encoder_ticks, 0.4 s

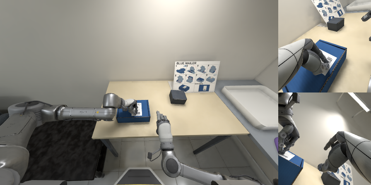R joints 2 38 -68 123 -85 -71 96, 425 -113 155, 88 3 -47, 47 2 88, 34, tips 13 16 134, 16 86 135, 7 47 80, -11 44 71. L joints 50 51 -79 125 31 -46 72, 506 25 89, -18 -29 -94, -84 54 -1, 0, tips 17 -42 133, 19 -54 135, 7 -49 65, -11 -47 58. Torso joints 765. Base. Head 0 45. Camera 134 0 666, 71 0 -71, 0 -100 0
2074,2485,1270,3450,1080,1237,3138,34,13,16,134,16,86,135,7,47,80,-11,44,71,2617,2624,1152,3472,2398,1519,2868,0,17,-42,133,19,-54,135,7,-49,65,-11,-47,58,765,0,0,2048,2048,2560

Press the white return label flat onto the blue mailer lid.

2074,2485,1271,3450,1081,1237,3137,34,13,16,134,17,86,135,7,47,80,-11,44,71,2615,2622,1150,3469,2399,1520,2867,0,25,-80,112,27,-18,111,7,-48,70,-11,-46,62,765,0,0,2048,2048,2559
